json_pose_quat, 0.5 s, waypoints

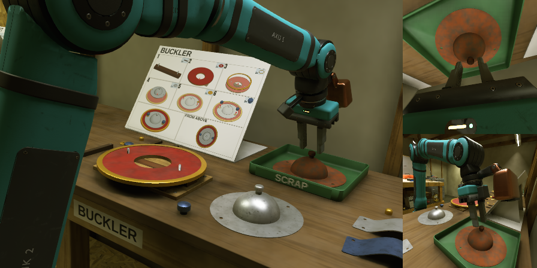R 825 108 80, 33 5 -94, -17 99 0, 35. Camera 58 -403 342, 61 74 -28, 79 -61 7
{"arm": {"position": [0.825, 0.108, 0.080], "rotation": [0.167, -0.083, 0.982, 0.014], "gripper": 0.035}}

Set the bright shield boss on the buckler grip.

{"arm": {"position": [0.626, 0.052, 0.112], "rotation": [0.147, -0.355, 0.922, 0.059]}}
